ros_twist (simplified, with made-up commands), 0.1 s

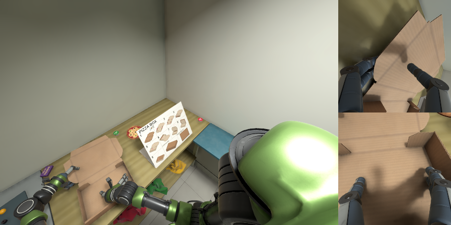R 508 88 879, 70 1 -71, 6 -100 5, 126, tips 0 -75 146, 12 74 147, -12 77 146. L 683 274 903, 54 -36 -76, 48 -61 63, 56, tips 0 36 145, 12 -36 146, -12 -37 146. Base. Head -33 41. Camera 100 -45 1700, 63 -41 -66, -54 -84 0

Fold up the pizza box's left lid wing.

right_twist: {linear: {x: 0.000, y: 0.000, z: 0.000}, angular: {x: 0.00, y: 0.00, z: 0.00}}
right_gripper: {position: 0.118}
right_thumb: {thumb_x: 0.000, thumb_y: 0.000, thumb_z: 0.000}
right_index: {index_x: 0.000, index_y: 0.000, index_z: 0.000}
right_middle: {middle_x: 0.000, middle_y: 0.000, middle_z: 0.000}
left_twist: {linear: {x: -0.014, y: -0.006, z: 0.098}, angular: {x: 0.77, y: -0.46, z: -0.90}}
left_gripper: {position: 0.061}
left_thumb: {thumb_x: 0.000, thumb_y: 0.000, thumb_z: 0.000}
left_index: {index_x: 0.000, index_y: 0.000, index_z: 0.000}
left_middle: {middle_x: 0.000, middle_y: -0.013, middle_z: 0.000}
cmd_vel: {linear: {x: 0.000, y: 0.000}, angular: {z: 0.00}}
head: {pan: 0.00, tilt: 0.00}
